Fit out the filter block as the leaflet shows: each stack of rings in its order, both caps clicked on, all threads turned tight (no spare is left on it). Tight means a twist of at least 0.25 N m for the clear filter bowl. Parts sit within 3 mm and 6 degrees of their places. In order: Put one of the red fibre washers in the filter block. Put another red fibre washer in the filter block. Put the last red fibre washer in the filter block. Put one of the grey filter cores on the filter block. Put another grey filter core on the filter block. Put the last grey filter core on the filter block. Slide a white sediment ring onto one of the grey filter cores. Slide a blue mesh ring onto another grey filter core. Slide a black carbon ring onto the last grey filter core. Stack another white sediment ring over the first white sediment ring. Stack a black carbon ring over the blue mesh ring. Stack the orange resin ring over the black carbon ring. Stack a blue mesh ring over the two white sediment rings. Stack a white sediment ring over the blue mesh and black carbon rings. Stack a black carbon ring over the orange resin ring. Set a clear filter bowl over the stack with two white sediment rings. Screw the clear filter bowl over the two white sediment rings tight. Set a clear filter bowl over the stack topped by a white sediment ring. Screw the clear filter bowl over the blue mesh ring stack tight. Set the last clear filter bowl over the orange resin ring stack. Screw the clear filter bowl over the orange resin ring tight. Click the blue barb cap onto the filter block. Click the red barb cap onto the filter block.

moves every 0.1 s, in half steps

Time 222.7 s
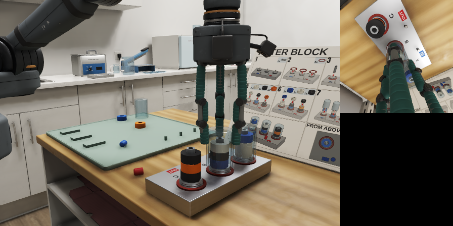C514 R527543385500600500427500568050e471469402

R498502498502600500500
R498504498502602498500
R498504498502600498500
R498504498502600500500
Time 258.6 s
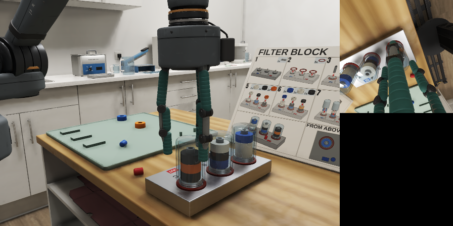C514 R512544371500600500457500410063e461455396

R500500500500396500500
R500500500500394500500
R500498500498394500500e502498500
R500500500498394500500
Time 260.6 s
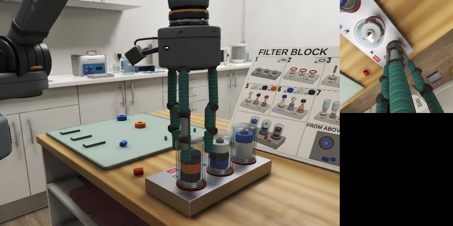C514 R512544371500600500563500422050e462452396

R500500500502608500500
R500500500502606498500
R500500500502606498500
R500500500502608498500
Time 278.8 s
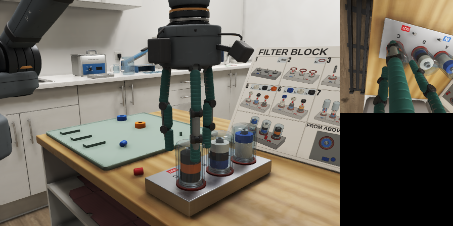C514 R512542371500600500484500599063e460460397

R493448511500456500500
R486468521500424500471
R480484530500410500500
R477494536500408500500
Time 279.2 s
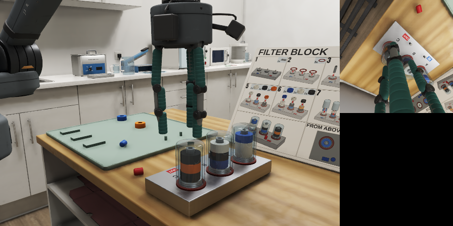C514 R508536376500600500434500575054e456454400

R475502536498410502500
R475506536498410502500
R475508536500408500500e474490520
R475508536500408500500e474494520
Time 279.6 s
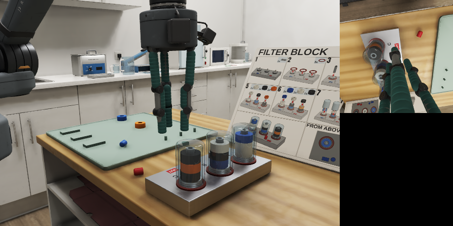C514 R503537384500600500401500515034e450451405

R475506538500408502500
R475506538500408502500
R477508536500408500500
R475508536500408500500
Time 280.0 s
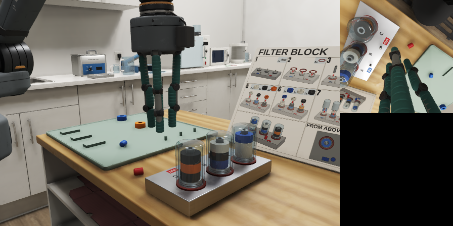C514 R498539393500600500415500448034e445448410

R475506536500408502500
R477506536498408502500
R477508536498408500500
R475508536500408500500
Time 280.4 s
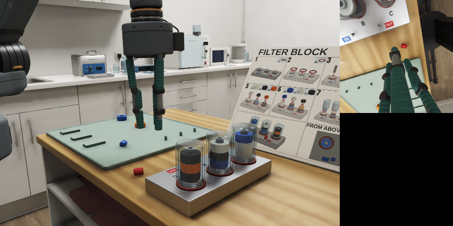C514 R492540401501600499469500405034e439446414

R475506536500410502500
R477506536500410502500e475498516
R475508536500408502500
R475508536500408500500
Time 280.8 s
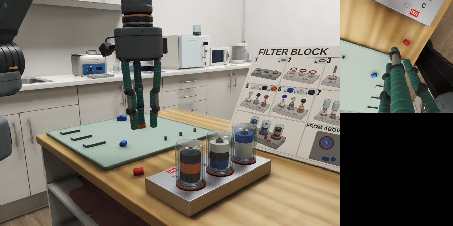C514 R487542408500600500537500407034e434445418

R477506536500408500500
R475508538498408502500
R475508538498408502500
R475506536500408500500
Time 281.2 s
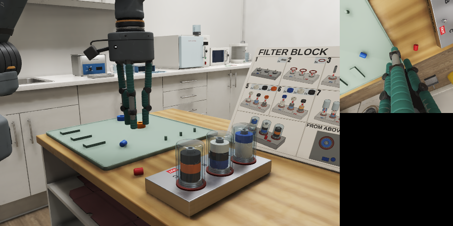C514 R482543417500600500589500454034e430443421

R475506536500408500500
R477508536500408500500
R477508536500410502500
R475508536500410502500
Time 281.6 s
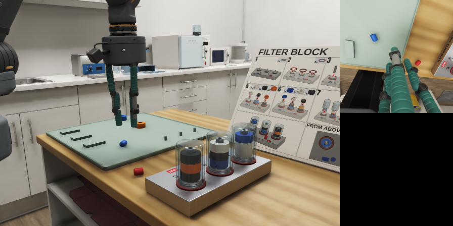C514 R476545425500600500598500521034e426442424

R475508536500408500500
R475510536500408500500
R477516534500408500500
R481522532500410500500
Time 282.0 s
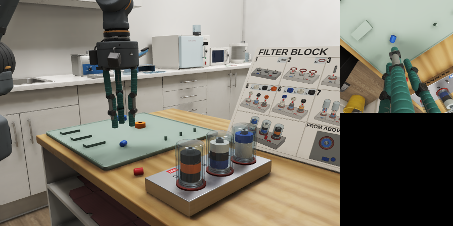C514 R471548432500600500561500579034e422441427

R486530523500420500500
R491534513500436500500
R497524506500462500500
hold
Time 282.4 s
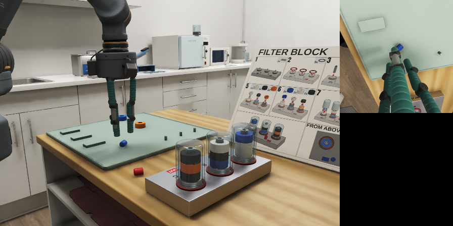C514 R469554435500600500525500597034e424443429

hold
hold
R496508504500502500500
R495520508
